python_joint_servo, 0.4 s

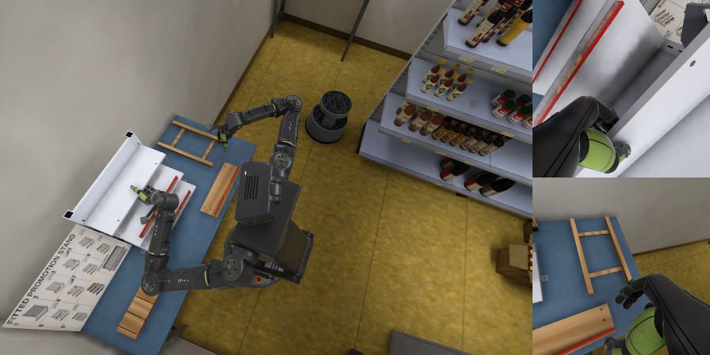R joints 88 83 -78 135 78 -90 101, 360 -304 322, -9 37 -93, 67 -67 -33, 50, tips 15 14 124, 24 79 126, 6 79 125, -10 40 66, -21 39 60. L joints 66 29 -65 113 23 -87 -124, 590 81 380, 98 -17 4, -6 -11 99, 6, tips 13 -37 123, 21 -59 125, 5 -57 126, -13 -56 121, -27 -54 109. Torso joints 453. Base. Camera -3 243 1394, 8 -40 -91, -93 -37 8
right.servo_j([1.544, 1.445, -1.360, 2.350, 1.358, -1.576, 1.768])
right.gripper.move(0.050)
right.move_thumb(0.015, 0.014, 0.124)
right.move_index(0.024, 0.079, 0.126)
right.move_middle(0.006, 0.079, 0.125)
right.move_ring(-0.010, 0.040, 0.066)
right.move_little(-0.021, 0.039, 0.060)
left.servo_j([1.153, 0.506, -1.132, 1.975, 0.404, -1.513, -2.168])
left.gripper.move(0.006)
left.move_thumb(0.013, -0.037, 0.123)
left.move_index(0.021, -0.059, 0.125)
left.move_middle(0.005, -0.057, 0.126)
left.move_ring(-0.013, -0.056, 0.121)
left.move_little(-0.027, -0.054, 0.109)
torso.move(0.453)
base.move(0.000, 0.000, 0.000)

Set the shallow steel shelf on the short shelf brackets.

right.servo_j([1.544, 1.446, -1.360, 2.350, 1.358, -1.576, 1.768])
left.servo_j([1.130, 0.509, -1.150, 1.979, 0.353, -1.493, -2.146])
left.gripper.move(0.000)
left.move_thumb(0.014, -0.076, 0.101)
left.move_index(0.019, -0.033, 0.113)
left.move_middle(0.005, -0.043, 0.119)
left.move_ring(-0.012, -0.051, 0.119)
left.move_little(-0.027, -0.052, 0.109)
